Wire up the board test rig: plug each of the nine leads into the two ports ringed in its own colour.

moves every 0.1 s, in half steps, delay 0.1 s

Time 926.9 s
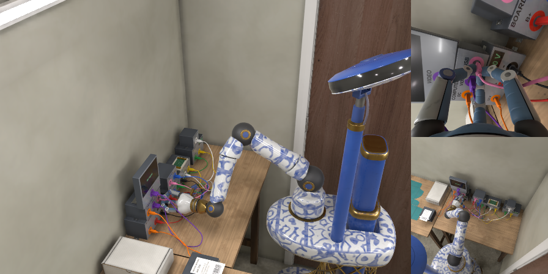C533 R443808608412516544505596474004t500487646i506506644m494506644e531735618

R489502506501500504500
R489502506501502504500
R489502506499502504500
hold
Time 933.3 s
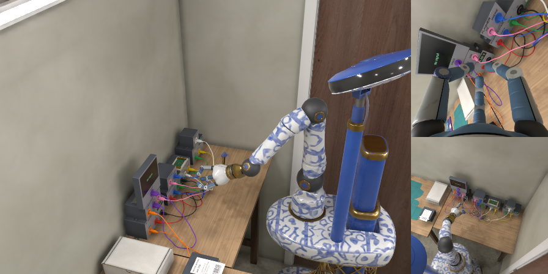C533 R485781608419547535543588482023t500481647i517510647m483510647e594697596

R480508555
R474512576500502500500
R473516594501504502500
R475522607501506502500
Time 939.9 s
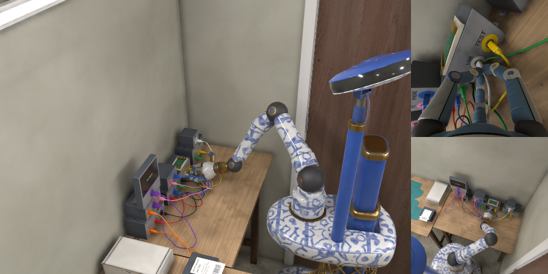C533 R470829680414541530539591486001t500499645i512507646m492507646e572739669

R486502509t500501500i494496498m507494497
R491502505t500494501i498498500m501497499
R495502504t500487502i502501501m495501500
R497502503t500485501i503502500m493502500
R498500501i504502501m492503501
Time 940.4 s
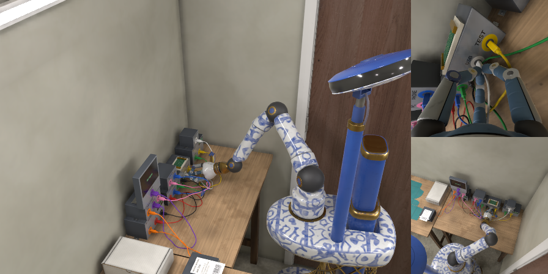C533 R470830680414541530539591486005t500493646i512507646m492506646e572739669

R503496497i503502501m493503501
R509488495m497501500
R511480494m499500500
R509472495m501499500
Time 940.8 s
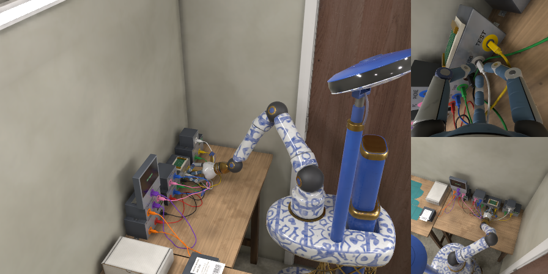C533 R471829680414541530538591487020t500483646i516509647m484509647e573738669

R509462495i499500500
R510452497
R512446498e522450470
R510446499
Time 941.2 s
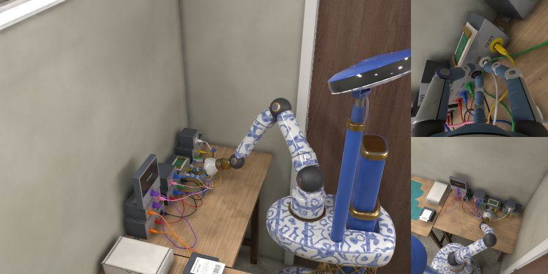C533 R473821679414541531538591487019t500483646i515509647m484509647e576732666

R510456499
R506474500
hold
hold
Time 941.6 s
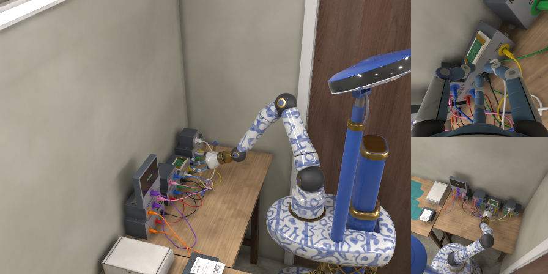C533 R475812678414541530538591487019t500483646i515509647m485509647e580724661

hold
R506480498t500497501i503501500m498502500e515490493
R513462496499500498500t500491501i508504500m493505500e533476485
R523446493499500496500t500490500i509505500m491505500e546462473
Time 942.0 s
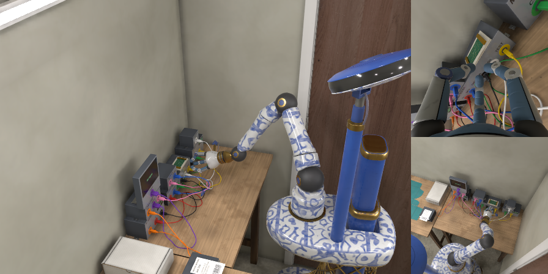C533 R475811678414541530538591487020t500482646i515509647m484509647e581723660

R531436490499500496500m493504500e556456465
R539432485499500496500e564454457
R545436484499498496500e569458453
R549444482499498496500e568462451
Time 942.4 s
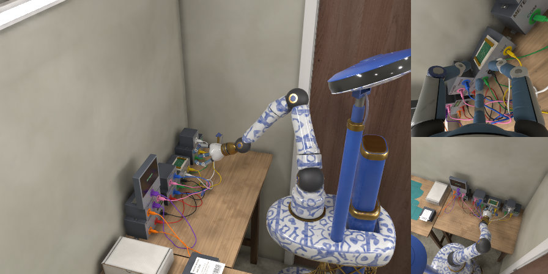C533 R482799676415543531541590486039t500473646i524514647m476514647e592714653

R549452482499500496500e566472456
R543462484499500496500
R534474489
R519486494
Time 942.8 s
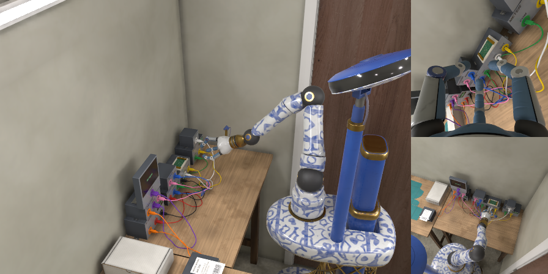C533 R492789672417546530544589485040t500472646i524514647m476514647e605708642

hold
hold
hold
hold
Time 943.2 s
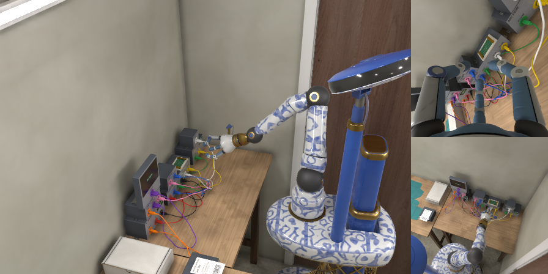C533 R494787671417547530544588485040t500472646i524514647m476514647e608707640

hold
hold
hold
hold
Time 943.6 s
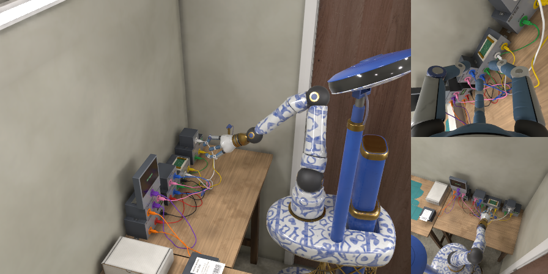C533 R494787671417547530544588485040t500472646i524514647m476514647e608707641

hold
hold
